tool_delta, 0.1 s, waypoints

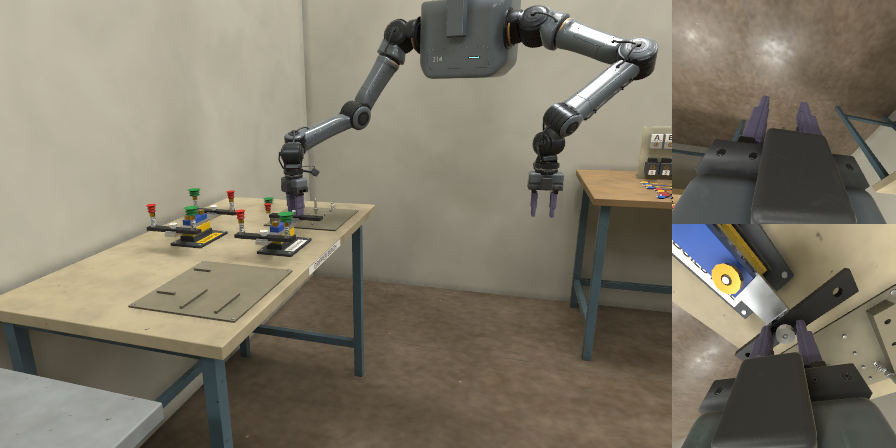R -158 455 1750, 0 100 0, -67 0 74, 35. L 616 407 1471, 0 100 0, -96 0 29, 41. Base. Camera 544, -1 28 96, 100 3 0

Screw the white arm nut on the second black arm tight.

R500500501500500403500 L500500500501500501500 B500499500
